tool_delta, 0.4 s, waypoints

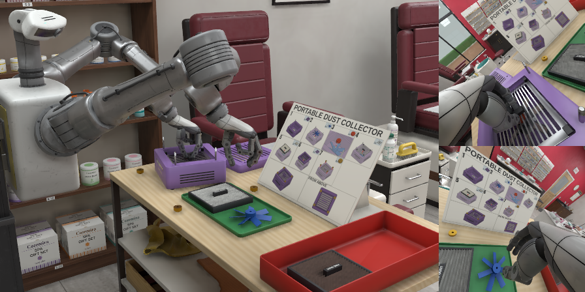R 56 496 1394, 1 100 0, 100 -1 -1, 32, tips 15 27 134, 26 75 135, 7 75 135, -11 43 71. L -111 587 1724, 0 100 0, -96 0 -28, 7, tips 16 -38 134, 26 -61 135, 7 -60 135, -11 -44 66. Base. Camera 669, 0 31 95, 100 1 0

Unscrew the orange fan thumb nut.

R587449485500500474499t500500500i500500500m500500500r500500500 L500500500500500500493t502479492i498510496m499509496r500499496 B500500500
